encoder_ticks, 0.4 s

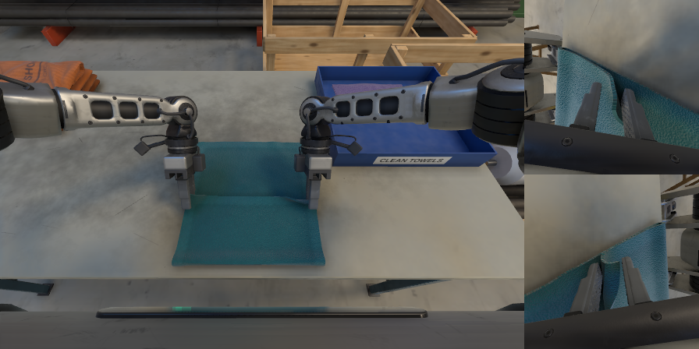R joints 77 21 -114 74 -62 85 -44, 345 -120 855, -65 0 -76, -76 0 65, 26. L joints 76 30 -111 77 -66 88 -48, 345 177 856, -65 0 -76, 76 0 -65, 26. Torso joints 480. Base. Head 0 57. Camera 110 0 1339, 54 0 -84, 0 -100 0
2926,2292,752,2888,1342,3021,1547,26,2913,2393,780,2922,1295,3052,1499,26,480,0,0,2048,2047,2700

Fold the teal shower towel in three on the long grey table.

2935,2285,760,2867,1351,3042,1537,26,2923,2385,786,2901,1303,3071,1490,26,480,0,0,2048,2048,2700
